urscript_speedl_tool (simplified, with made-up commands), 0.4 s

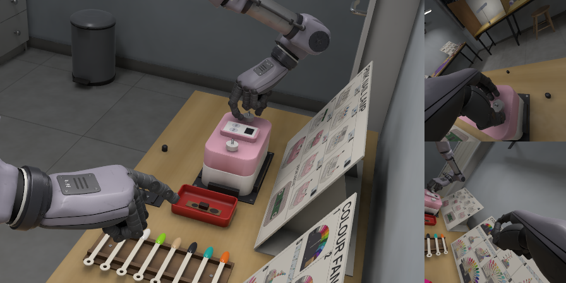R -52 467 527, 44 88 20, 79 -48 37, 0, tips 32 78 95, 26 110 122, 5 41 64, -11 37 59, -27 36 54. L 147 636 1160, 0 100 0, 93 0 37, 34, tips 15 -22 124, 23 -71 125, 5 -71 125, -11 -40 66, -27 -37 59. Base. Camera 759, 5 53 85, 100 -10 0

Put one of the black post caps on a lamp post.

right: speedl(in_tool([0.000, 0.000, 0.000, 0.00, 0.00, 0.00]), a=5)
right: rq_move(255)
right: set_thumb([0.000, 0.000, 0.000])
right: set_index([0.000, 0.000, 0.000])
right: set_middle([0.000, 0.000, 0.000])
right: set_ring([0.000, 0.000, 0.000])
right: set_little([0.000, 0.000, 0.000])
left: speedl(in_tool([-0.001, -0.002, -0.007, 0.00, 0.00, -0.06]), a=5)
left: rq_move(175)
left: set_thumb([0.001, -0.008, 0.000])
left: set_index([-0.001, 0.008, -0.001])
left: set_middle([0.000, 0.010, 0.000])
left: set_ring([0.000, 0.000, 0.000])
left: set_little([0.000, 0.000, 0.000])
set_base([0.000, 0.000, 0.000])
